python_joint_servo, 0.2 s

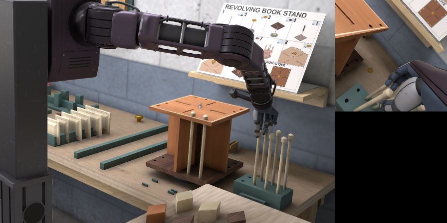R joints 87 52 -118 78 82 -24 17, 587 -278 225, 0 -1 -100, 95 31 0, 25, tips 12 20 105, 20 58 105, 5 58 105, -9 33 55, -18 33 49. Torso joints 785. Base. Camera -660 -1161 696, 67 70 -27, 73 -68 6
arm.servo_j([1.520, 0.902, -2.058, 1.362, 1.439, -0.418, 0.298])
arm.gripper.move(0.025)
arm.move_thumb(0.012, 0.020, 0.105)
arm.move_index(0.020, 0.058, 0.105)
arm.move_middle(0.005, 0.058, 0.105)
arm.move_ring(-0.009, 0.033, 0.055)
arm.move_little(-0.018, 0.033, 0.049)
torso.move(0.785)
base.move(0.000, 0.000, 0.000)

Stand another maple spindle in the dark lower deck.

arm.servo_j([1.519, 0.903, -2.058, 1.360, 1.442, -0.418, 0.295])
arm.gripper.move(0.015)
arm.move_thumb(0.012, 0.026, 0.105)
arm.move_index(0.020, 0.053, 0.105)
arm.move_middle(0.006, 0.054, 0.106)
arm.move_little(-0.017, 0.032, 0.050)
